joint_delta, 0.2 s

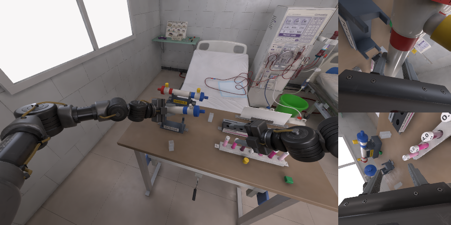R joints 67 60 -64 134 -54 -29 13, 520 -218 150, 62 47 -63, -43 -47 -77, 65. L joints 75 37 -90 100 -14 -19 21, 666 62 127, 62 -67 -41, 59 5 81, 37. Torso joints 755. Base. Camera 134 11 578, 74 10 -66, 13 -99 0

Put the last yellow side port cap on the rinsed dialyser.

R414551504533564419193500 L540475486498401457544464
